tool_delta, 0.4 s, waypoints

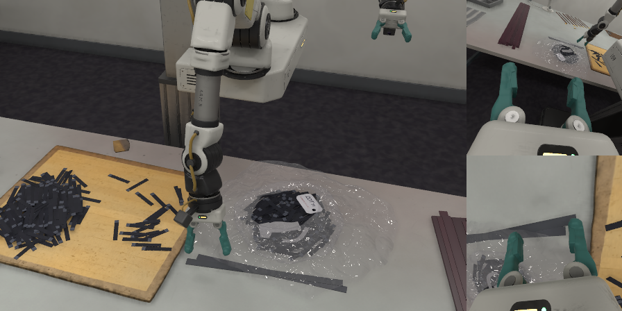R -53 791 782, 4 94 -33, -98 10 18, 64. L 426 576 1361, -20 23 -95, -98 -1 20, 72. Camera 838, 0 58 81, 100 0 0

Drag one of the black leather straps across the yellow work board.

R506502515499500501500 L500500500500500500500
